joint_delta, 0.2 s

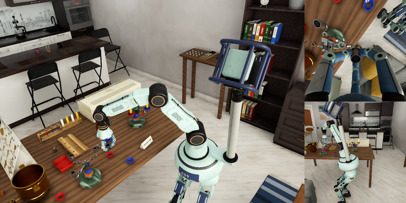R joints 56 24 85 8 65 -142, 302 -439 282, 0 -1 -100, 12 99 -1, 20, tips 0 -16 146, 16 10 146, -16 11 145. Torso joints 236. Base. Camera 974 428 1230, -69 -51 -52, -57 82 -6

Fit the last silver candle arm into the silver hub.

R502497503501499498485t499516492i472488483m529485480 B535497515
